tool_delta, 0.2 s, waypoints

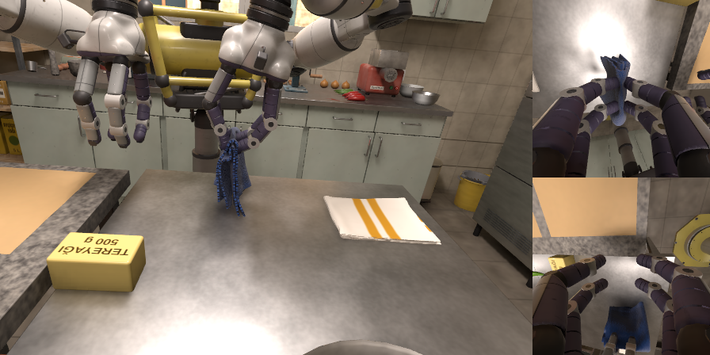R -304 237 673, 0 98 -21, -1 21 98, 63, tips 29 -44 235, 29 44 235, -29 44 234, -29 -44 235. L -54 227 679, -23 97 -2, -97 -23 -7, 4, tips 29 14 235, 29 -15 234, -29 -15 234, -29 14 234. Camera 388, 4 42 91, 100 -9 0

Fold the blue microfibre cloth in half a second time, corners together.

R500500500500500500501t500500500i500500500m500500500r500500500 L499510493497499500496t500470485i500542477m500541478r500459477
